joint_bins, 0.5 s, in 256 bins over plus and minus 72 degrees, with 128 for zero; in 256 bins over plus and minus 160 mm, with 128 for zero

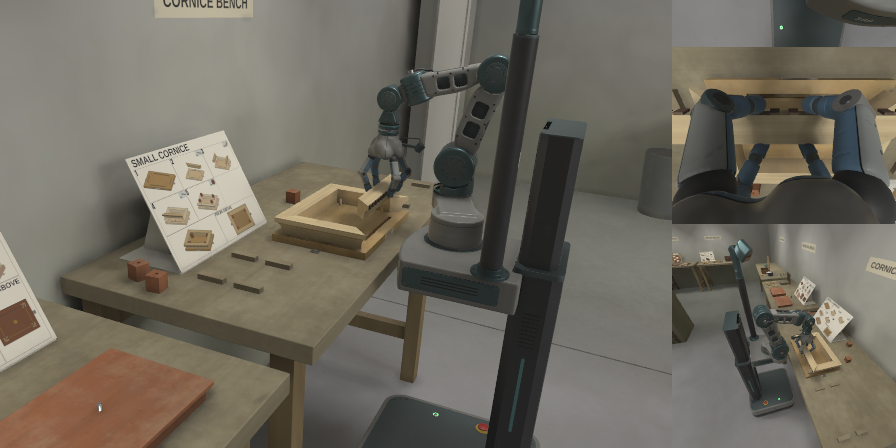R joints 72 -78 -25 140 1 64 -40, 311 -141 137, 1 -1 -100, 71 71 0, 69, tips 0 -44 156, 44 0 156, 0 44 157, -43 0 156. Torso joints 574. Base. Camera -207 1495 642, 35 -87 -34, -92 -39 5

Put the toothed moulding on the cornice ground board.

138 99 133 129 128 122 147 87 128 128 128 128 128 128 128 128 128 128 128 128 128 128 128 128
